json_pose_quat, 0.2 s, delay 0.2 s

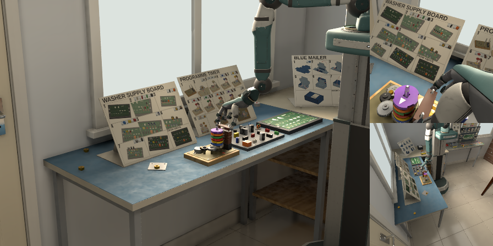R 343 -429 907, 45 -1 -89, -1 -100 1, 42, tips 16 8 125, 15 86 125, 7 45 63. Base. Camera 2049 984 1625, -68 -66 -31, -69 72 -1
{"arm": {"position": [0.343, -0.429, 0.907], "rotation": [0.005, 0.973, -0.006, 0.229], "gripper": 0.042, "thumb": [0.016, 0.008, 0.125], "index": [0.015, 0.086, 0.125], "middle": [0.007, 0.045, 0.063]}, "base": [0.000, 0.000, 0.000]}

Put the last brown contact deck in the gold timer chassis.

{"arm": {"position": [0.343, -0.429, 0.898], "rotation": [0.007, 0.973, -0.005, 0.231], "gripper": 0.027, "thumb": [0.016, 0.018, 0.125], "index": [0.016, 0.076, 0.125]}}
